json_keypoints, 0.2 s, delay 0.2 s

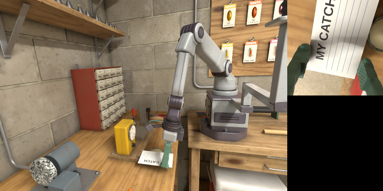R 260 348 928, 16 1 -99, -1 -100 -1, 72. Camera 191 825 1277, 29 -93 -22, -96 -28 -6
{"arm": {"points": [240.6, 347.1, 1046.3, 261.0, 394.4, 928.5, 259.7, 302.0, 927.3]}}

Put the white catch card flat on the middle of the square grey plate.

{"arm": {"points": [243.2, 339.0, 1053.5, 263.5, 385.2, 935.6, 262.2, 294.8, 934.6]}}
